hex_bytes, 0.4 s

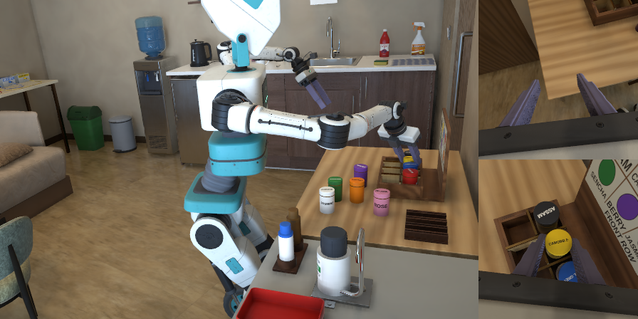R 560 578 1415, 44 82 36, 63 0 -77, 48. L 338 449 1817, 51 82 -26, -46 0 -89, 70. Base. Camera 1459, -3 35 94, 100 8 0

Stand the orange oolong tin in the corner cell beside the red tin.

86B7FE7648008008008D587D8488697DF80082F747800800800
